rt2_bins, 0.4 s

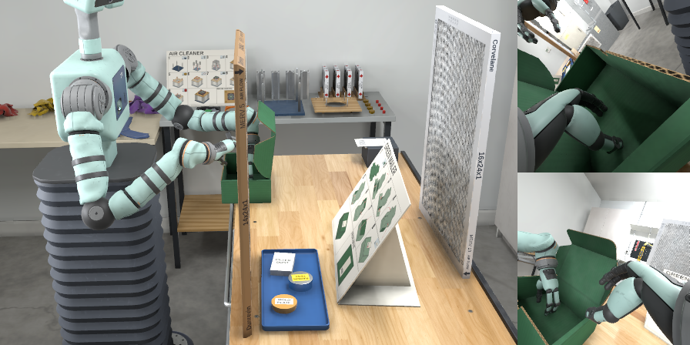R 414 -138 1117, 28 64 -72, 83 22 51, 44, tips 12 11 104, 18 68 106, 3 68 105. L 462 47 965, 7 -1 -100, 3 100 0, 50, tips 12 -8 105, 18 -71 105, 3 -70 105. Base. Camera 481 -1935 1821, 1 92 -39, 100 -1 -2

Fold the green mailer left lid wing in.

0 130 136 125 117 133 124 110 128 126 128 127 129 128 128 129 128 128 128 143 123 129 141 86 128 128 128 128 128 128 128 128 128 128 128 128
